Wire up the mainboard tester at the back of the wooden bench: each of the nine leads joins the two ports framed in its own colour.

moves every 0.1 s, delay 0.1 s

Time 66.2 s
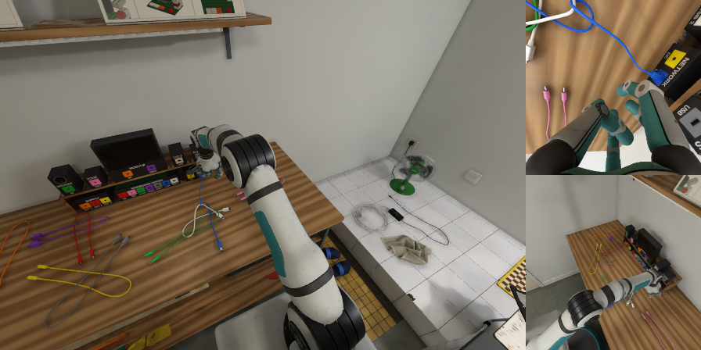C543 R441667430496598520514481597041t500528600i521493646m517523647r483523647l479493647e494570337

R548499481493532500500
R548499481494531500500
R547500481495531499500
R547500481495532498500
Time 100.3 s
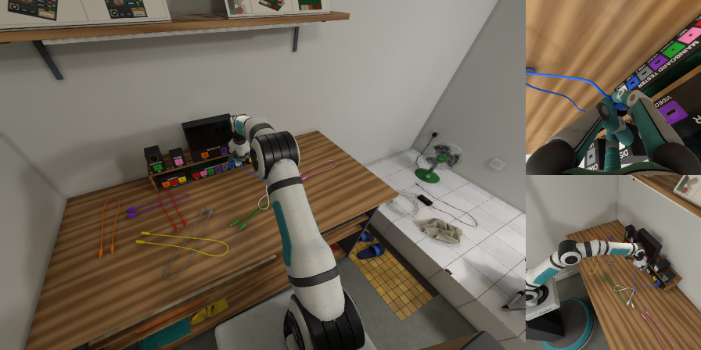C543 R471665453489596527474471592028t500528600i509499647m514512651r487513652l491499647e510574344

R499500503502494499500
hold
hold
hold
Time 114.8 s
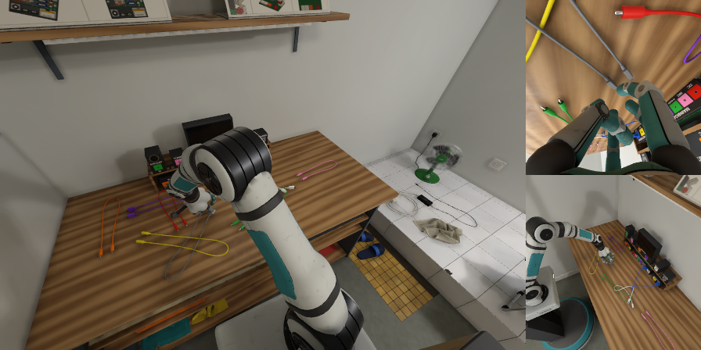C543 R441680388509593536523463590040t500528600i521493647m517523647r483523647l479493646e492555313

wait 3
Ri513496500m493490500r507490500l487496500
Ri520494504l480494504
Ri526492506l474492506
Ri526491504r503496499l474492504
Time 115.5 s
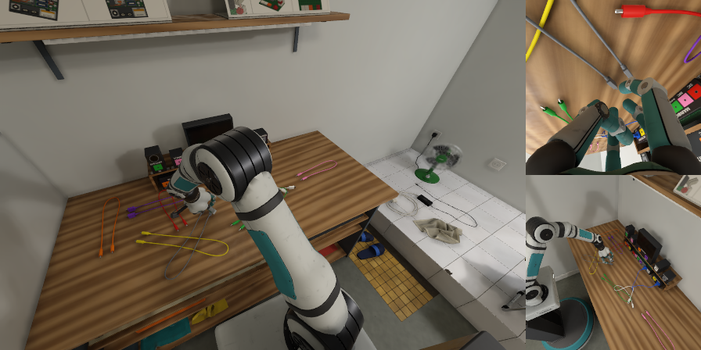C543 R441680388509593536522463590031t500528600i530490648m513517647r487517648l470490647e492555313

Ri527491501l473491501
Ri527491498l473491498
Ri527491496l473491496
Ri527491493l473491493
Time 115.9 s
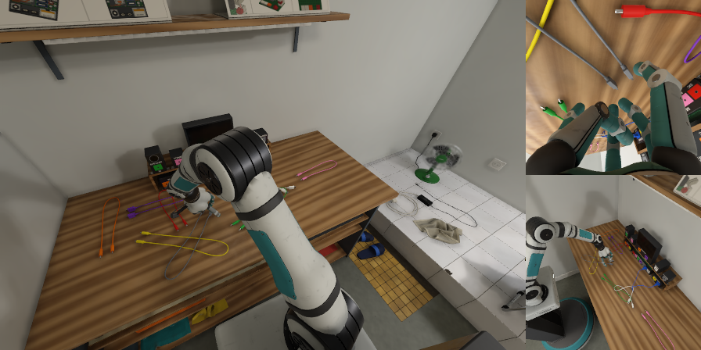C543 R441680388509593536522463590025t500528600i558481652m510513647r490513647l442481652e492555313

Ri526492490l474491490
Ri525492488l475492488
Ri522493486l477492486
Ri518494487l482494487
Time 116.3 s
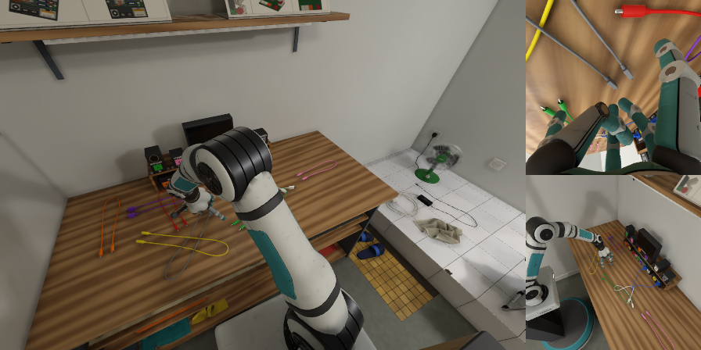C543 R441680388509593536522463590024t500528600i593470643m509513647r490513647l407470642e492555313

R501500499499500500500
R500504500494500501500
R499509501488500503500
R498512502486500504500l499500499
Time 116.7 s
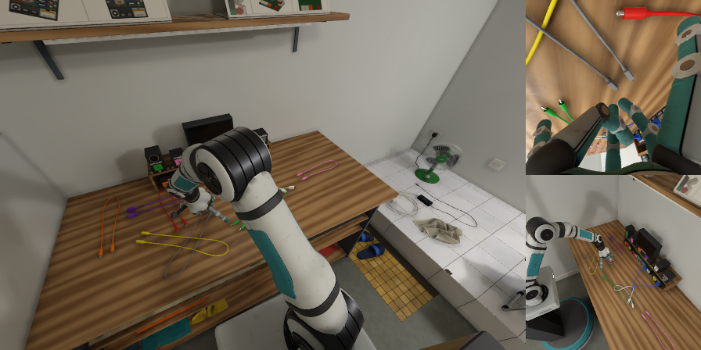C543 R440681388509594533523466591024t500528600i610464630m509513647r490513647l389464630e492555314

R497512502487500504500i501500499
R499512500491500503500
R500512499
R501510499
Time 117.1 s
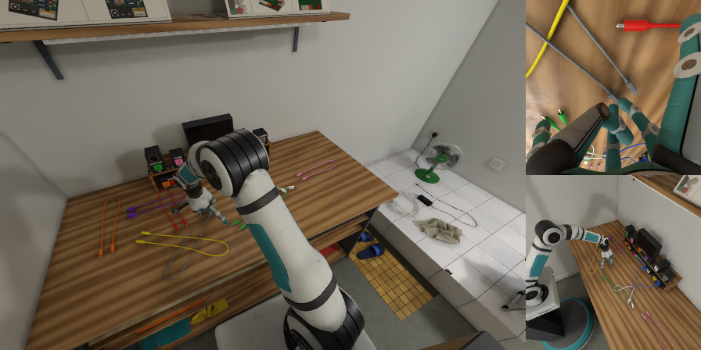C543 R439686388505598517524483596024t500528600i611464630m510513647r490513647l389464630e491560320

R502506500
R506503499
R510501498
R511501497
